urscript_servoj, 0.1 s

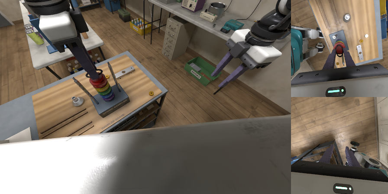R joints 118 74 -109 117 -80 94 -53, 378 -350 162, 0 0 -100, -100 -8 0, 50. L joints 126 38 -106 110 -61 88 -3, 394 147 242, 0 0 -100, 94 35 0, 32. Torso joints 374. Base. Head -6 60. Camera 136 -7 486, 49 -5 -87, -10 -99 0
servoj([2.0512, 1.2997, -1.9046, 2.0484, -1.3991, 1.6319, -0.9203]) # right
rq_move(155) # right
servoj([2.1993, 0.6600, -1.8557, 1.9138, -1.0717, 1.5291, -0.0475]) # left
rq_move(191) # left
set_torso([0.374])
set_base([0.000, 0.000, 0.0000])
set_head([-0.1012, 1.0509])

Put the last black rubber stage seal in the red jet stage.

servoj([2.1811, 0.6631, -1.8654, 1.9302, -1.0931, 1.5081, -0.0388]) # left
rq_move(133) # left
set_base([0.000, 0.000, 0.0002])
